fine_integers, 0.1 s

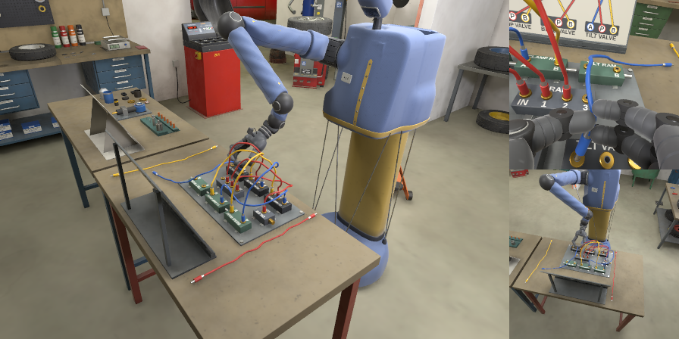R 793 -84 89, 82 -7 -57, -3 -100 8, 0, tips 0 -10 159, 15 7 161, -15 7 159. Base. Camera 1511 997 830, -52 -68 -51, -80 60 1
79276,-8422,8940,27135,183,14175,0,0,-1019,15942,1517,714,16093,-1517,675,15950,0,0,0

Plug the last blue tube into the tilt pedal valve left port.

77557,-7599,9351,27153,165,14147,0,0,429,14891,1517,-739,15242,-1517,-381,15298,-8,-2,2
